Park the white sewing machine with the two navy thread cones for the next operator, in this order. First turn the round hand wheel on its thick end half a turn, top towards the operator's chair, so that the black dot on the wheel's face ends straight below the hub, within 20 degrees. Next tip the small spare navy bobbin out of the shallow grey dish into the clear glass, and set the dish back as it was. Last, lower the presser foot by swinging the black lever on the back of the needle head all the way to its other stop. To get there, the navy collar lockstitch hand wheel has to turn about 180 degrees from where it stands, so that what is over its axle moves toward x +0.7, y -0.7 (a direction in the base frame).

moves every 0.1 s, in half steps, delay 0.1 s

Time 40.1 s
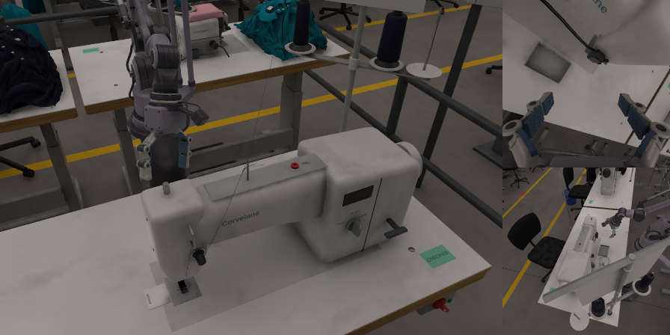C538 R457639421495591460450463422106

hold
hold
hold
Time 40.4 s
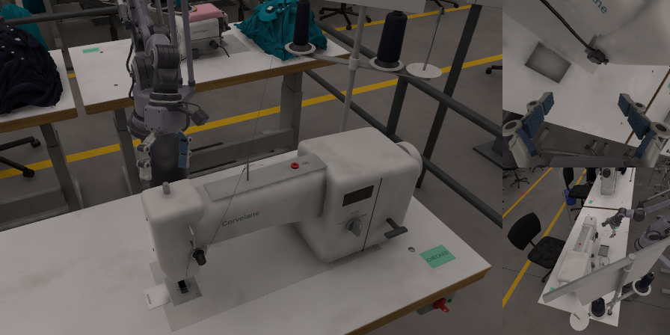C538 R457639421495591460450463422106

done
